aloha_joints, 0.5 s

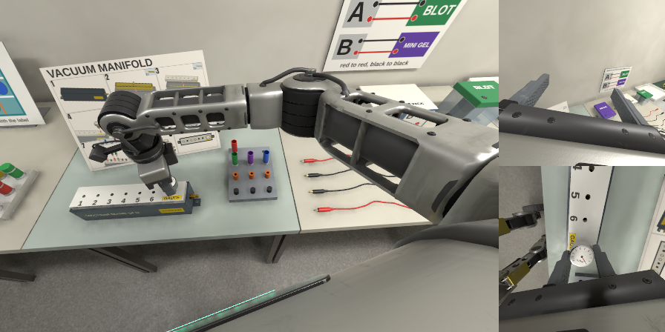R joints 72 -2 -88 75 -108 89 -18, 413 87 116, 0 0 -100, 100 10 0, 39. L joints 78 39 -24 127 -116 74 28, 427 88 612, 75 -66 -7, -66 -74 -13, 110. Torso joints 475. Base. Head -18 54. Camera 110 -23 539, 56 -18 -81, -31 -95 0
[1.367, 0.673, -0.422, 2.218, -2.031, 1.291, 0.482, 1.00, 1.257, -0.042, -1.529, 1.317, -1.893, 1.546, -0.314, 0.35, 0.475, 0.000, 0.000, 0.000, -0.314, 0.943]

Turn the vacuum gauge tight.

[1.371, 0.671, -0.422, 2.216, -2.030, 1.293, 0.482, 1.00, 1.179, -0.049, -1.426, 1.318, -1.997, 1.624, 0.716, 0.32, 0.474, 0.000, 0.000, 0.000, -0.313, 0.943]
